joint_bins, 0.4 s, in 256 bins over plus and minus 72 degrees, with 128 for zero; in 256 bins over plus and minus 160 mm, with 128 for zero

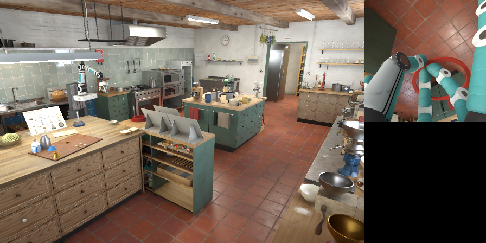R joints 5 3 107 10 67 -79, 526 1 358, 6 16 -98, 34 92 17, 4, tips 0 -10 147, 96 -31 142, 6 8 147, -7 8 147, -89 -29 145. Torso joints 795. Base. Camera 3131 -2808 975, -39 87 -30, 91 41 0

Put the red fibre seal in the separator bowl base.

128 128 128 128 128 128 0 128 128 127 128 128 128 128 128 128 128 128 128 128 128 128 128 103 107 130
